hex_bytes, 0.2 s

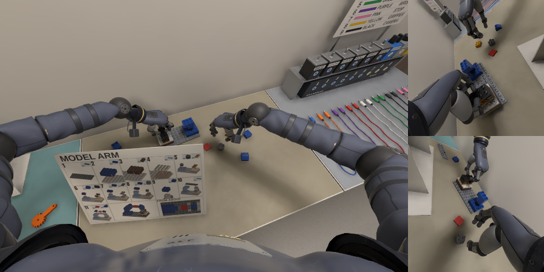R 72 599 385, 0 100 0, -84 0 55, 42, tips 15 19 124, 24 75 125, 6 75 125, -10 40 66, -21 39 60. L -182 626 419, 0 100 1, -92 1 -40, 8, tips 18 -31 107, 18 -62 108, 6 -45 64, -10 -43 57, -22 -41 51. Base. Head 2 57. Camera 690, 0 84 54, 100 0 0

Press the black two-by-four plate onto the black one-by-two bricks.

8008008008008008009008008008008008008008008008008008008008008008007F880A82C800800800FFF800800800800800800800800800800800800800800800800800800800800
